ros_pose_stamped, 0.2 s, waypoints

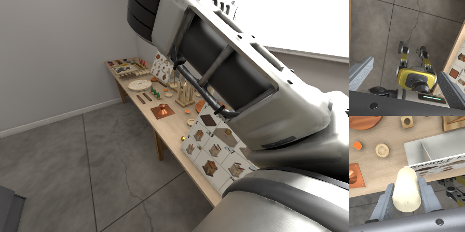R 399 -435 1171, 0 0 -100, -100 1 0, 38. L 306 152 1407, 0 0 -100, 0 -100 0, 110. Base. Head -35 40. Camera 110 -49 1370, 63 -44 -64, -57 -82 0
right_pose: {position: {x: 0.3994, y: -0.4349, z: 1.1708}, orientation: {x: -0.705, y: 0.709, z: 0.000, w: 0.001}}
right_gripper: {position: 0.0384}
left_pose: {position: {x: 0.3056, y: 0.1525, z: 1.4067}, orientation: {x: -1.000, y: 0.000, z: 0.001, w: 0.000}}
left_gripper: {position: 0.1100}
base: {forward: 0.0000, left: 0.0000, turn_left: 0.000}
head: {pan: -0.609, tilt: 0.696}

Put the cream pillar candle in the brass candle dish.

right_pose: {position: {x: 0.3579, y: -0.4681, z: 1.1718}, orientation: {x: -0.705, y: 0.709, z: 0.000, w: -0.001}}
right_gripper: {position: 0.0285}
left_pose: {position: {x: 0.3057, y: 0.1523, z: 1.4067}, orientation: {x: -1.000, y: 0.000, z: 0.001, w: 0.000}}
base: {forward: -0.0002, left: 0.0000, turn_left: 0.000}
